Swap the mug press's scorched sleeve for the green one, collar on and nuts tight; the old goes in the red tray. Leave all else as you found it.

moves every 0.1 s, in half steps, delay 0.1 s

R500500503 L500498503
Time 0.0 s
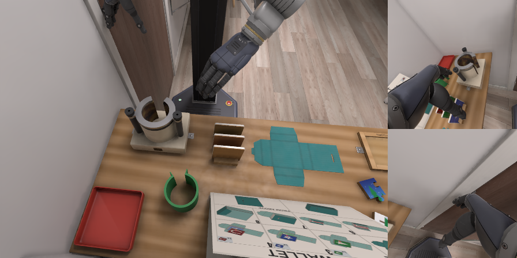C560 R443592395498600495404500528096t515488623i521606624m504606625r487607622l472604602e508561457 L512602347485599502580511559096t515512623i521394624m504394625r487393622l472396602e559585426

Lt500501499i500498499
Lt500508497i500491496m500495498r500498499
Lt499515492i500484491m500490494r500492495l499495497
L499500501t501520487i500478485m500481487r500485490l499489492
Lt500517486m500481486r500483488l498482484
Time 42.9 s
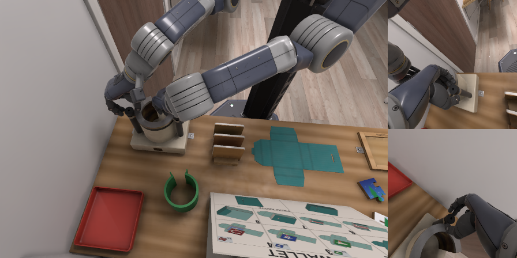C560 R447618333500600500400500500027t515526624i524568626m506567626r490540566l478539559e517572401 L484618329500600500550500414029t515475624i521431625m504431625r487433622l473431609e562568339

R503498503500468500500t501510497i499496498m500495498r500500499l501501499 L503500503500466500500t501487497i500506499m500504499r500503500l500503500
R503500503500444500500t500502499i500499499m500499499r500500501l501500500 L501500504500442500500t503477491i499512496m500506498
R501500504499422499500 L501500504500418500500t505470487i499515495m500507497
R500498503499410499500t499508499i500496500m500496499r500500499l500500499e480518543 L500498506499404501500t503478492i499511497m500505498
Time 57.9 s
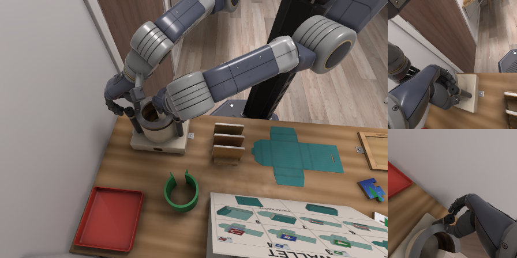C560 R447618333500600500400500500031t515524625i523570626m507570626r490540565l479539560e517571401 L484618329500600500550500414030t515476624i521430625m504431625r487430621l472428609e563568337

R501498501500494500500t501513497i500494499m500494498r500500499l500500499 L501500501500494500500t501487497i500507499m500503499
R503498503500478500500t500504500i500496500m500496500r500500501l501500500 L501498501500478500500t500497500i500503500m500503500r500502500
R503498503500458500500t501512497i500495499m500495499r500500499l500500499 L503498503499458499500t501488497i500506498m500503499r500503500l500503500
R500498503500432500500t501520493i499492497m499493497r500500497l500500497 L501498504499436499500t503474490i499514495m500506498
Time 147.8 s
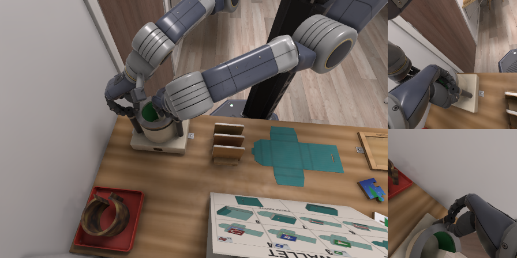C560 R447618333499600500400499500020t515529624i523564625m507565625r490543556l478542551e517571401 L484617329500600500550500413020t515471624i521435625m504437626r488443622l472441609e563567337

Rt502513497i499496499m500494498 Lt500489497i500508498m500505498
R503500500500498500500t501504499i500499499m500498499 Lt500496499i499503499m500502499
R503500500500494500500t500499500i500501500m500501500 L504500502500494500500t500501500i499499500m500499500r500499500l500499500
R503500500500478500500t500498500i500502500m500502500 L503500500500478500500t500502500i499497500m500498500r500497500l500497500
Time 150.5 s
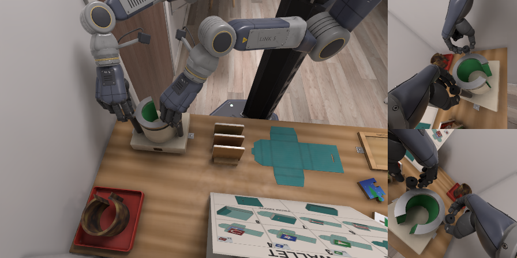C560 R447617333500600500510500401029t515525624i523569625m507569625r490540566l478539559e492570417 L483617330500600500581500559031t515476624i521431625m504431625r488430622l472429609e580582363

R504498502500522500500t500501500i500501500m499500500 L503498500500522500500t500497500i500502500m500501500
R504500502500542500500t501510497i500497499m499497498r500500499 L504498499500542500500t502480494i500510498m500505499r500503500l500503500
R504498499501566501500t502521494i499492498m499491497r500500497l501500498e549528506 L501498499500566500500t504464483i499520493m501509497e503500468
R503498497501586501500t503530488i498485496m500486495e573528487 L503500497500588500500t504459478i499523491m501511496e498494445
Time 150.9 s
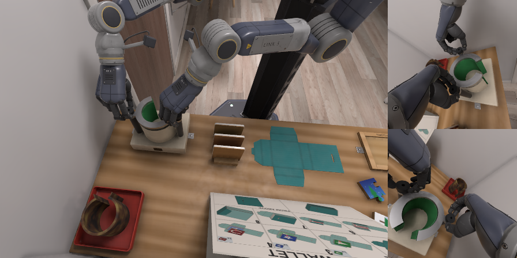C560 R447617334500600500478500402021t515530623i524566625m506566624r490540565l479539559e499575419 L483618330501600500595499530020t517469623i521435625m504434624r488435622l472434609e581582360

R502498496500596500500t504529488i498485496m500486495r500500497l501501497e582520470 L503498497500598500500t503465482i500520492m501509496
R502498496500600500500t504527490i498487496m500488495r500500497e577506456 L502498496501602501500t502468485i500521493m500510497r500503500l501503500
R500498497501602501500t503522492i499490497m500491496l501500498e566492444 L500498497501602501500t500475490i500517495m500509498
R500500497501600501500t503518495i499493498m500493498r500500497l500500498 L500498500501600501500t499480493i499514496m500507499
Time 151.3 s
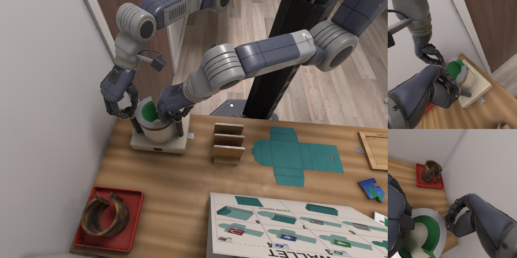C560 R447617333501600500423500436019t515530624i523565625m506564624r490540562l479540556e512577414 L484618330501600500594499465019t517468623i521434625m504434624r488437622l472435609e577579351

R500500497501590501500t502512497i499496499m500496499l500500498 L500498500501590501500t498487496i500510497m501504499
R499498499501576501500t502508498i499498500m500498500r500501497l500500498 L500498500500576500500t498492498i500507498m501503499
R500498500501552501500t502507499i500499500m500499500l500501498 L500498500500554500500t498494499i499505499m501502499
R500498500501524501500t503505499i500501500m500500501 Lt498496499i499503499m500501499
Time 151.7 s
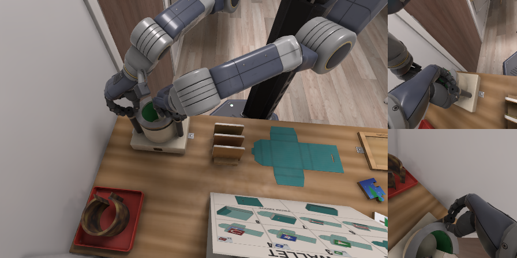C560 R447617333500600499400500494021t514529624i523565625m506565625r490541559l479540553e517573403 L484617329500600500555500417021t516470624i522435625m504434625r488439622l473437609e565570340

Rt503504499r500501500l500501500 L501498501500506500500t498497499
Rt503504499r500501501l500500501 Lt498497499i500503499m500501500
Rt502503499m500500499r500500502l500500502 Lt499495499i500504499m500502500
R500500500500488500500t501502500r500500501l500500501 L500498500500490500500t500497500i500502500m500501500
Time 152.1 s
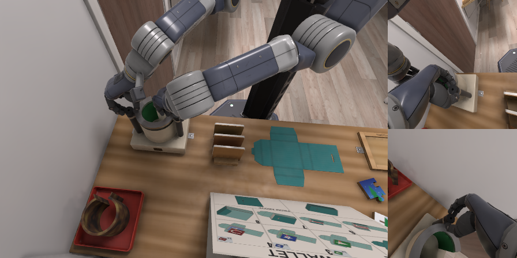C560 R447617333500600500400500500023t515527624i523566625m506565625r490542559l478541553e517571400 L484617330500600500550500413022t515471624i521434625m504433625r488439622l473437609e562567338

R503500500500470500500t500501500m500500501r500500499l500500499 L501498501500470500500t500499500i499500500m500500499
R501500501501446499500t500499500i500502500m500502501 L501500501500444500500t500501500i500498500m500498500r500498500l500498500
R500500503501418499500t500497500i500503500m500503500 L500500503500420500500t500503500i500497500m500497500r500497500l500497500
R500498503500402500500m500503499e468522560 L500500503500404500500
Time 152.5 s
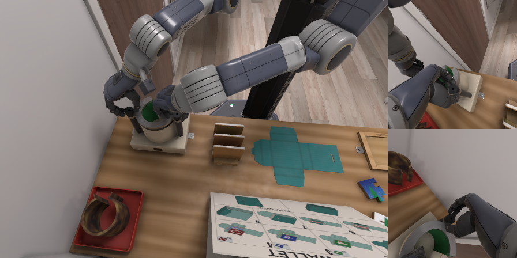C560 R447618333500600501408501461026t515526625i523567625m506567626r490541558l478541553e517576407 L484618329500600500580500440026t515472624i521432625m504432625r488437622l473435609e571575344

R501496501497398500500i500501500e440514562 L501500504500398500500m500499500
R503498503499398499500t500499500m500502500r500500502l500500502e425500551 L500500506500400500500m500501500
R503500503499398499500r500498503l501498503e417484537 L498498504500402500500e520516563
R501500504499402499500i500501500r500499506l501498503 L499500501499404499500t500501500r500496500l500496500e502508567
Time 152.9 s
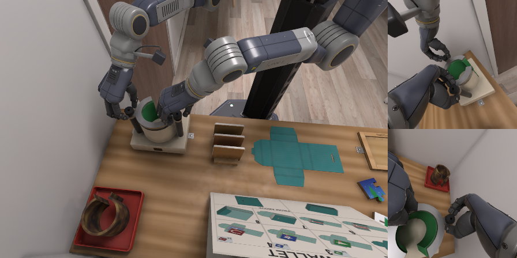C560 R447617333500600501462501407030t515524625i523569625m506570625r490541560l478540554e502576419 L484617330500600501599500513028t515474624i521431625m504431625r488436622l473434609e581581358

R501500504499416499500l501498503 L500502503499416499500t500502500r500494500l500494500
R501498501499434499500l500500502 L501500501497434500500m500499500
R501496501499462499500r500500502l500500502 L503500500497464500500
R503496500r500500502 L501498501500490500500
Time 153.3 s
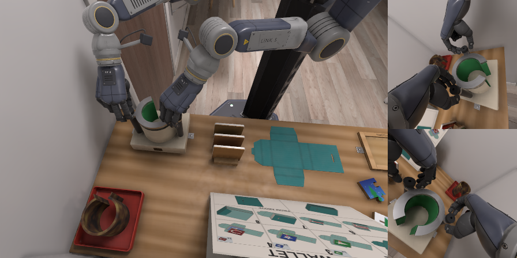C560 R447617333500600500510500401031t515524625i523569625m506570625r490540564l479539557e492571417 L483618330500600499581501558030t515475624i521431625m504431625r488430622l473428609e580582364

Rl500500502
L503500503500500500500
L501500501
hold
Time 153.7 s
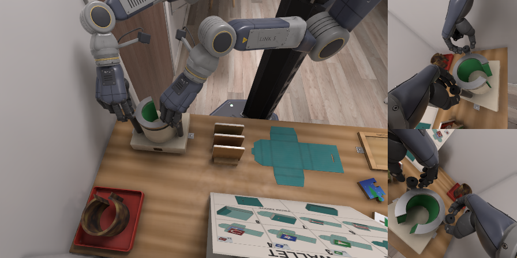C560 R447617333500600500511500401031t515524625i523569625m506570625r490540566l478539559e492570416 L483618330500600500581500559030t515476624i521431625m504430625r488430622l473428609e580582364

Rt500505500i500496500m500495500 Lt500496500i500504500m500504500r500504500l500504500
R501498501500502500500 L503498500500502500500t500493499i500504499m500501500
R503498500500508500500m500496500 L504498502500508500500t502476493i500512497m501506498
R503500500500524500500t501505499i500499500m500498499 L503500503500524500500t500494499i500503500m500501500r500505500l500505500
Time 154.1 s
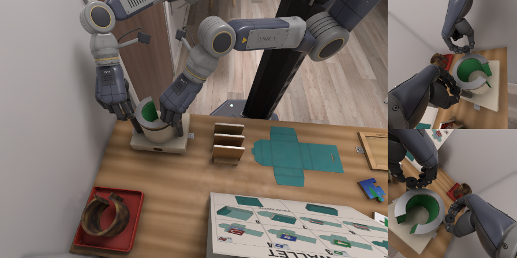C560 R447617333500600500509500400024t515527625i523567625m506566625r490540566l478539559e492570416 L483617330500600500582500558024t515472624i521434625m504433625r488433622l473431609e580582364

R504500502500544500500t501512497i500496499m500496498r500500497l501501498 L501498501500544500500t501486496i499509498m500504499
R504498499500568500500t502517495i499494498m500493497e549528509 L501498499500568500500t502476491i499515495m500506498e503498468
R503498497500588500500t502514496m500494498l501501497e573528490 L503500500500588500500t502478492i499514495e496494446
R503498497501598501500m500493498r500500497e582518470 L504498499501598501500t501482495i500511497m501504499r500502500l500502500
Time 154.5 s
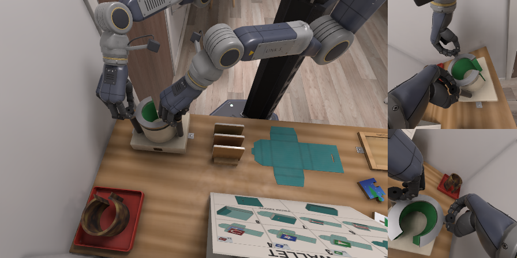C560 R447617333501600500468500405020t514530624i524565625m506565625r490540563l479540557e499575419 L484618330501600499598499520020t515470624i521435625m504435624r488438622l473436609e581582360

R501498499501602501500t503512497i499495499m500494498l500500498e578504455 L504498499501602501500t501484495
R500498500501602501500t503511497i499496499m500495498r500500497l500500498e566492444 L503500500500602500500t501487496i500509498
R501500499501598501500r500500497l500500498 L503500500501600499500t501490497i499507498m500503499
R501500499501588501500t502509498i500497500m499496499l500501498 L503498500501588499500t500493499i499506499m500502500
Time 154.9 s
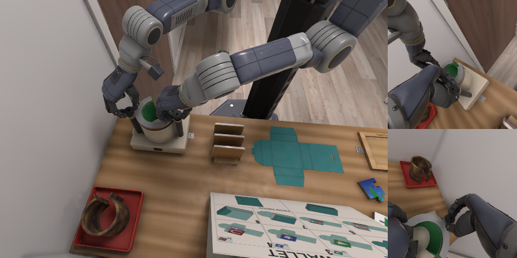C560 R447618333501600500411501454021t515529624i523565625m507565625r491540560l479540555e516577410 L484618330500600499584500446020t515469624i521434625m504434625r488439622l473438609e574577348

R500498500501576501500r499501497l500501498 L501498501501574501500t500496499i499505499
R500498500501550501500m500497500l500501498 L501498501501550501500t500496499i500504499
R500498500501520501500t502509498i500498499m500498499l500501498 L503498500500520500500t500497499i500503499m500501499
Rt502507499i499500500m500499500r500502499 Lt500498499
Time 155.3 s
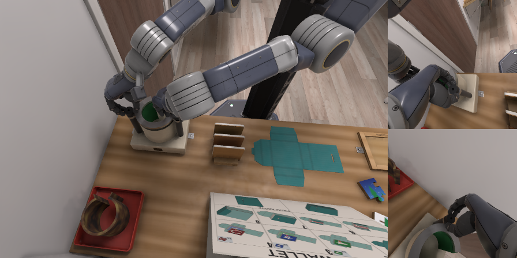C560 R447617333500600500400500499021t514528624i524564625m506564625r490541557l478541552e517572401 L484618329500600500550500413022t515471624i521434625m504434625r488439622l473438609e562567338

Rt502505499i500501500r500501500l500500501 Lt500499500i500502500m500501500
Rt502504499m501500500r500500501 Lt500498500i500504499m500501500
R501500501500488500500t501502500m500500499l500500501 L501498501500488500500t500499500i500502500
R501500501500470500500t500501500r500499500l500500499 L501500501500468500500t500499500i500500499m500500499
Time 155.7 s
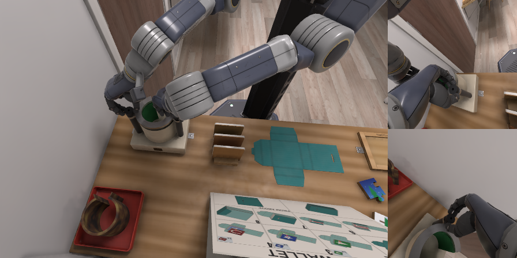C560 R447617333500600500400500496023t514527625i524566625m506565625r490541558l478541553e517572401 L484617329500600500553500415023t515471624i521434626m504434625r488439622l473438609e563568339

R501500501500442500500t500499500i500501500m500501500r500500499 L503500503500442500500t500501500i500498500m500498500r500498500l500498500
R501498501500416500500t500497500i500503500m500503501 L500500503499416499500t500503500i500496500m500497500r500496500l500496500
R500498503500402500500i500502500e461520558 L500500503497402500500m500497500
R500498503500398500500m500502500e434510561 L500498503499398501500t500503500m500499500r500497500l500497500
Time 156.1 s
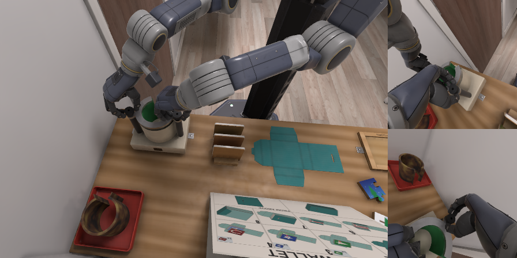C560 R447617333500600500413500450027t514525625i524567625m506567625r490541557l478541552e517576408 L484618329501600500587499450027t515473624i521431626m504431625r488437622l473435609e571575345

R503500503499398499500t500499500i500501500r500500502l500500501e423498550 L498498504500400500500r500494500l500493500e540526558
R503498503499398499500m500501500r500499506l501497503e417484534 L497498503500402500500l500494500e519516564
R501498504499404499500m500501500l501498505 L499500501499406501500e504508560
R500500503499418499500i500501500r500499503l501499503 L501500501497418500500
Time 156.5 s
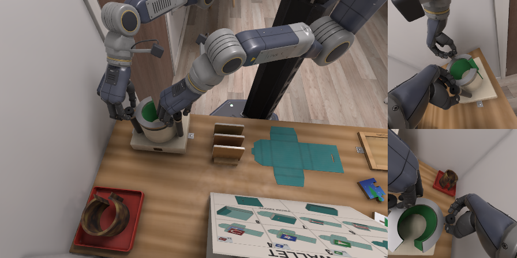C560 R447617333499600501472501404029t514524625i524568625m506569625r490541561l478539554e501576419 L484617330500600501597500524030t515475624i521430626m504431625r488431622l473428609e580582359

R501498501499436499500r500500502l500500502 L501498501499436499500
R501496501499466499500r500500502l500500502 L500500500500466500500
R503496500499490499500
Rr500500502 L503498503
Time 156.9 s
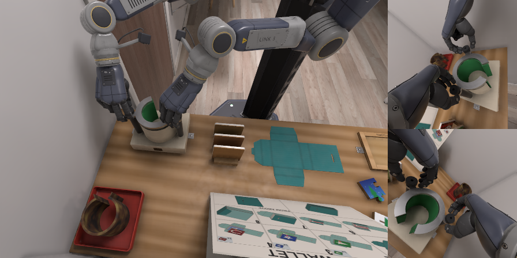C560 R447618333500600500511500401030t514524625i524569625m506569625r490540564l478539557e492570417 L483618329500600500581500559030t515475624i521430626m504431625r488430622l473428609e580582364

Rr500500502l501500502
Rt501504499i500496500m500496500 Lt500496500i500505500m500504500r500504500l500504500
R501500501500502500500t501510498i500497500m500497499 L501500501500502500500t501491499i500505499m500502500
R501500501500510500500t501502500i500500501m500499500 L501500501500510500500t500499500i500502500m500501500r500501500l500501500
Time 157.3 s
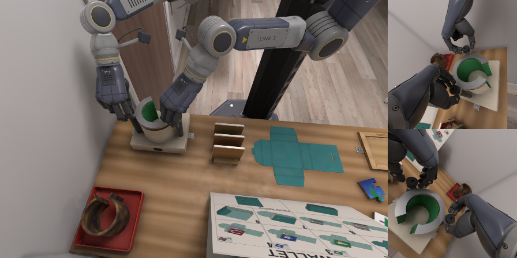C560 R447617333500600500510500401026t515526624i524568625m506567625r490540566l479539559e492570417 L483617330500600500581500558027t515474624i521432626m504433625r488432622l472430609e580582364

R503498500500526500500t501504499i500498499m500498499 L503500500500526500500t501494499i500504499m500501500r500505500l500506500
R504498499500546500500t501514496i499492498m500492498r500500497l500501498 L503498500500546500500t501487496i499508498m500503499r500505500
R504500499500572500500t503526491i498487496m500487496l500500497e555528506 L503498500500574500500t502479493i499511497m500506498e503498462
R504498499501594501500t503525491m500488496r500500497e580528486 L503498500500594500500t501482494e498492436
